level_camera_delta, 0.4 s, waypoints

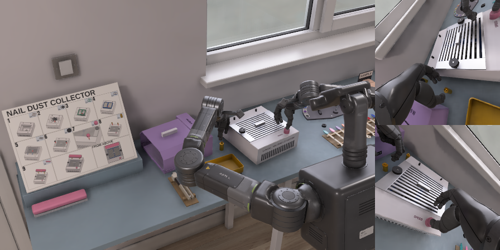R 377 985 1419, 0 100 -1, -44 1 90, 35, tips 14 21 124, 24 71 125, 6 71 125, -10 41 66, -22 39 60. L 126 1018 1396, 0 100 0, -33 0 -94, 35, tips 15 -22 124, 24 -71 125, 6 -72 125, -10 -41 66, -21 -39 60. Base. Camera 1099, -1 57 82, 100 2 0

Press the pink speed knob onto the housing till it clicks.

R507491490502500500497t504503501i499501500m499501500r500500500l500500500 L499500502500500500500t500500500i500500500m500500500r500500500l500500499 B500500500
